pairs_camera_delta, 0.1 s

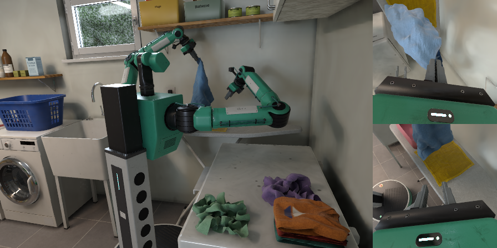R 261 -172 1570, -34 54 77, 67 -42 60, 33. L 68 -439 1708, 57 70 43, 45 -71 55, 2. Base. Camera 551, -6 -96 -26

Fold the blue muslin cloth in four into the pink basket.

R: position x=+0 y=+0 z=+0 | L: position x=+0 y=+0 z=-1 rotation rx=+0.1 ry=+0.0 rz=+0.0 grip=+2 | base forward=+0 left=+0 turn_left=-7.0
